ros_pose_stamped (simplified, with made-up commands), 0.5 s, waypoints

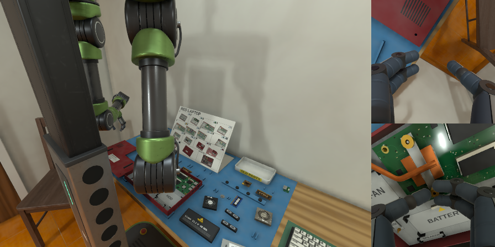R 221 -37 28, 0 1 -100, -34 -94 0, 2, tips 0 -11 129, 12 8 130, -12 8 131. L 265 488 108, 0 0 -100, -50 87 0, 42, tips 0 30 146, 12 -29 146, -12 -29 147. Base. Camera -245 -623 652, 68 61 -41, 67 -74 0
right_pose: {position: {x: 0.2214, y: -0.0366, z: 0.0280}, orientation: {x: -0.985, y: 0.171, z: 0.002, w: 0.002}}
right_gripper: {position: 0.0020}
right_thumb: {thumb_x: 0.0000, thumb_y: -0.0114, thumb_z: 0.1291}
right_index: {index_x: 0.0115, index_y: 0.0079, index_z: 0.1303}
right_middle: {middle_x: -0.0115, middle_y: 0.0076, middle_z: 0.1307}
left_pose: {position: {x: 0.2651, y: 0.4884, z: 0.1081}, orientation: {x: -0.259, y: 0.966, z: 0.000, w: 0.000}}
left_gripper: {position: 0.0420}
left_thumb: {thumb_x: 0.0000, thumb_y: 0.0302, thumb_z: 0.1455}
left_index: {index_x: 0.0115, index_y: -0.0290, index_z: 0.1465}
left_middle: {middle_x: -0.0115, middle_y: -0.0289, middle_z: 0.1466}
base: {forward: 0.0000, left: 0.0000, turn_left: 0.000}

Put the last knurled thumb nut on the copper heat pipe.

right_pose: {position: {x: 0.2214, y: -0.0365, z: 0.0270}, orientation: {x: -0.985, y: 0.171, z: 0.002, w: 0.002}}
right_gripper: {position: 0.0131}
right_thumb: {thumb_x: 0.0000, thumb_y: -0.0169, thumb_z: 0.1293}
right_index: {index_x: 0.0115, index_y: 0.0146, index_z: 0.1305}
right_middle: {middle_x: -0.0115, middle_y: 0.0151, middle_z: 0.1309}
left_pose: {position: {x: 0.2650, y: 0.4885, z: 0.1080}, orientation: {x: -0.259, y: 0.966, z: 0.000, w: 0.000}}
left_gripper: {position: 0.0421}
left_thumb: {thumb_x: 0.0000, thumb_y: 0.0305, thumb_z: 0.1454}
left_index: {index_x: 0.0115, index_y: -0.0296, index_z: 0.1466}
left_middle: {middle_x: -0.0115, middle_y: -0.0295, middle_z: 0.1467}
base: {forward: 0.0000, left: -0.0001, turn_left: 0.000}
